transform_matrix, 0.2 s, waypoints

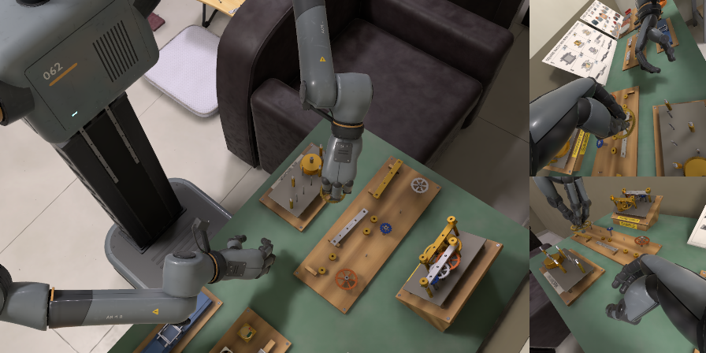R 440 20 63, -39 55 -74, 89 41 -16, 30, tips 17 23 123, 26 70 125, 6 70 125, -15 71 121. L 512 207 139, 2 -3 -100, -51 86 -3, 0, tips 17 -38 124, 24 -51 125, 6 -54 125, -13 -41 60. Base. Camera 793 -231 1158, -35 32 -88, 75 66 -7
right matrix: -0.215 0.895 -0.391 0.440 0.724 0.415 0.552 0.020 0.656 -0.165 -0.737 0.063; gripper: 0.030; thumb: 0.017 0.023 0.123; index: 0.026 0.070 0.125; middle: 0.006 0.070 0.125; ring: -0.015 0.071 0.121
left matrix: -0.858 -0.513 0.023 0.512 -0.514 0.857 -0.027 0.207 -0.005 -0.035 -0.999 0.139; gripper: 0.000; thumb: 0.017 -0.038 0.124; index: 0.024 -0.051 0.125; middle: 0.006 -0.054 0.125; ring: -0.013 -0.041 0.060
base: 0.000 0.000 0.000

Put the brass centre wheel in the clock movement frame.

right matrix: -0.216 0.895 -0.390 0.440 0.723 0.415 0.552 0.020 0.656 -0.163 -0.737 0.063; index: 0.026 0.069 0.125; ring: -0.015 0.070 0.121
left matrix: -0.850 -0.527 0.013 0.464 -0.527 0.849 -0.029 0.220 0.004 -0.032 -0.999 0.139; thumb: 0.018 -0.043 0.122; index: 0.024 -0.049 0.124; middle: 0.006 -0.051 0.124
